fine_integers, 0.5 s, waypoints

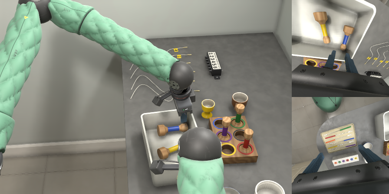R 635 93 299, 0 0 -100, 0 100 0, 110. L 660 585 122, 9 17 -98, -18 97 16, 30. Camera 527 -444 1131, 1 74 -67, 100 -2 -1
63479,9274,29916,10,-31390,34,11000,66030,58469,12201,-2636,30093,2527,2994

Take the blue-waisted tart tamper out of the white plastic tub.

63474,9211,29940,7,-31395,32,11000,62925,59395,11336,-2921,31278,3260,2993
